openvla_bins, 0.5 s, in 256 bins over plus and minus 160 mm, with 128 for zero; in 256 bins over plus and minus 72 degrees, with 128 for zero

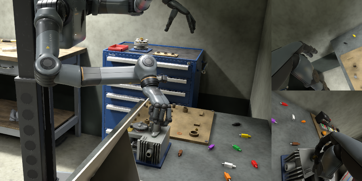R 78 122 1025, -12 98 15, 48 19 -86, 0, tips 16 34 108, 25 56 109, 6 45 64, -14 42 57. L 204 -284 1375, -4 95 32, -99 -7 7, 96, tips 17 13 122, 29 -106 123, 6 -107 125, -18 -107 121. Base. Camera 522, 4 -95 -32

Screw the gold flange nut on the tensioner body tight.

127 126 128 126 162 140 3 126 118 132 129 136 132 128 128 129 128 128 129 128 128 128 128 128 128 255 128 128 128 128 128 128 128 128 128 128 128 128 128 128 128
